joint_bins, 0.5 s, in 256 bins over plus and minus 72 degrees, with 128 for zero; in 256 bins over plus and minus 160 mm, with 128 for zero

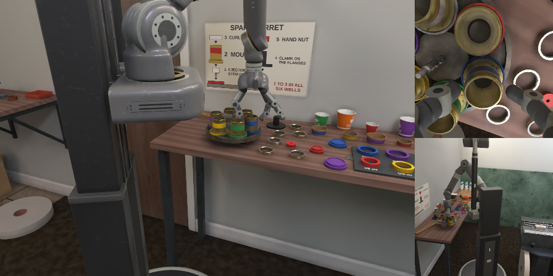R joints -29 39 21 118 -38 32 69, 381 346 107, 1 1 -100, 100 -8 1, 58, tips 0 -42 176, 30 114 166, 0 39 178, -30 110 168. Torso joints 890. Base. Camera 115 -693 458, 8 92 -39, 100 -9 -1

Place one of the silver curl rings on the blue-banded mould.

130 126 130 128 129 131 126 128 128 122 128 128 132 125 128 135 128 128 136 122 128 128 128 128
